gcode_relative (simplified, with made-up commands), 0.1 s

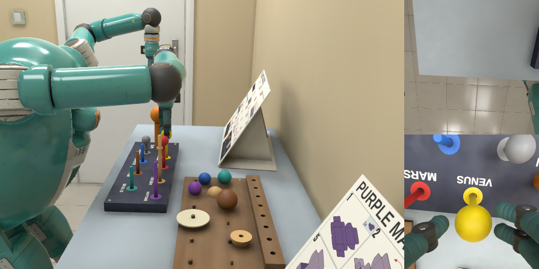R 365 154 105, 1 0 -100, -15 99 0, 43, tips 0 -31 146, 12 30 147, -12 29 147. L 283 460 216, 0 0 -100, 0 -100 0, 126, tips 0 75 145, 12 -74 147, -12 -74 147. Base. Camera 482 -1042 508, 0 95 -32, 100 1 3

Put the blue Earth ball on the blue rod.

T1 G91 G1 X-0.1 Y0.0 Z8.2 A0.0 B0.0 C0.0 S43.5
